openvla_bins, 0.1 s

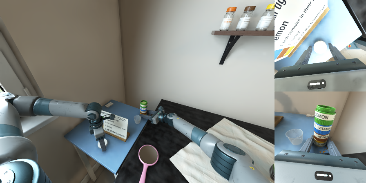R 53 184 868, -71 -1 70, 65 -38 65, 57. L -217 321 640, 0 86 50, 46 45 -77, 76. Base. Camera 617, 0 -86 -51

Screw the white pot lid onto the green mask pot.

128 128 128 128 128 128 92 128 128 128 128 128 128 73 128 128 128
